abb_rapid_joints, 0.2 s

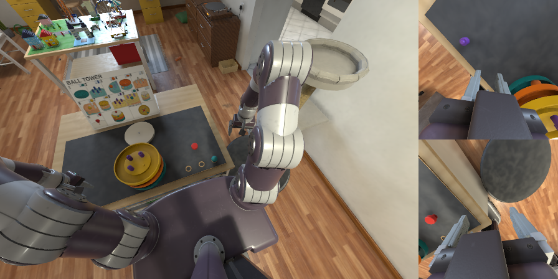R joints 24 15 26 115 0 23 0, 345 -316 922, 0 0 -100, -41 -91 0, 94. L joints 45 22 33 98 2 27 -2, 320 440 891, 0 -2 -100, 69 -72 1, 35. Torso joints 709. Base. Camera 5 -23 1569, 48 -17 -86, -34 -94 0
T_ROB_R: MoveAbsJ [24.2,15.3,26.5,115.2,0.1,23.0,-0.3], vmax, fine, tool0;
T_ROB_R: g_MoveTo 94.0;
T_ROB_L: MoveAbsJ [44.6,22.4,32.8,98.2,1.7,27.4,-2.3], vmax, fine, tool0;
T_ROB_L: g_MoveTo 34.8;
Set_torso [709.3];
Set_base [0.0,0.0,0.0];

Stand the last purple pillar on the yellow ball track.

T_ROB_R: MoveAbsJ [24.1,15.3,26.5,115.2,0.0,23.0,-0.1], vmax, fine, tool0;
T_ROB_L: MoveAbsJ [49.8,29.3,31.6,91.3,-0.1,27.8,-0.2], vmax, fine, tool0;
Set_base [0.1,0.0,0.0];
